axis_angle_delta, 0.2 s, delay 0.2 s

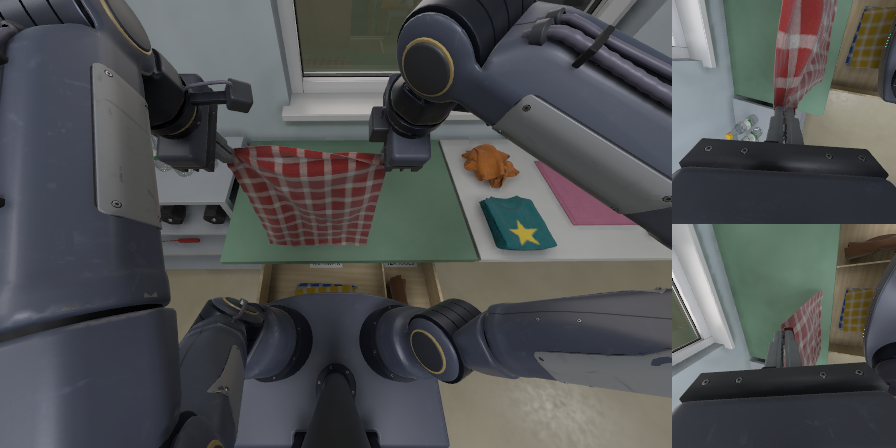R 335 -90 1204, 42 0 -91, -91 0 -42, 2. L 336 191 1203, 42 0 -91, -91 0 -42, 2. Base. Head 0 60. Camera 37 0 1481, 50 0 -87, 0 -100 0

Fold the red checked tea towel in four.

right position: 0.4 0.0 -0.8; rotation: -0.01 0.75 -0.66 0.7; gripper: 0.2
left position: 0.4 0.1 -1.5; rotation: 0.00 1.00 0.07 0.3; gripper: 0.2
base: 0.0 0.0 0.0
